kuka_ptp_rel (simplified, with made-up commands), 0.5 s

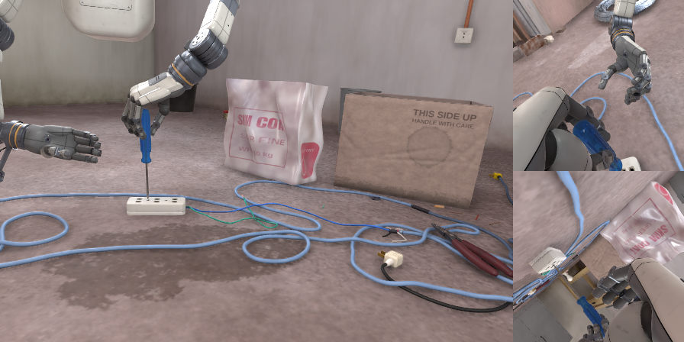R joints 26 20 -79 31 -5 66 -73, 391 -26 122, 74 67 3, -64 72 -28, 50, tips 15 14 124, 21 79 125, 4 79 125, -12 80 122, -27 82 109. L joints 72 28 -122 49 -20 58 87, 431 116 192, -27 -11 -96, -10 99 -8, 10, tips 15 -34 123, 21 -58 126, 4 -61 124, -13 -52 122, -28 -55 109. Torso joints 15. Camera 1246 157 329, -93 25 -26, 24 97 7

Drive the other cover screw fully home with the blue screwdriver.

R: PTP_REL {A1 0.00, A2 -0.05, A3 0.01, A4 -0.11, A5 0.00, A6 0.06, A7 -0.01}
R: GRIP(49.9)
L: PTP_REL {A1 4.70, A2 16.53, A3 -3.30, A4 32.01, A5 3.44, A6 -38.94, A7 19.42}
L: GRIP(0.5)
